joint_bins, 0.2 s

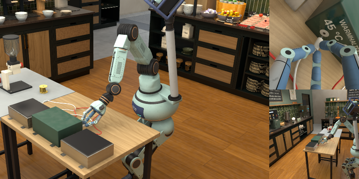R joints -30 26 118 41 -28 36, 533 246 842, 75 13 -65, 42 -85 32, 10, tips 0 -7 146, 18 10 147, -5 10 145. Torso joints 166. Base. Camera 1229 1795 1796, -50 -77 -40, -85 53 4

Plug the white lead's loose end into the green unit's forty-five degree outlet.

129 130 124 128 128 127 0 128 128 128 128 128 128 128 128 128 128 128 128 128
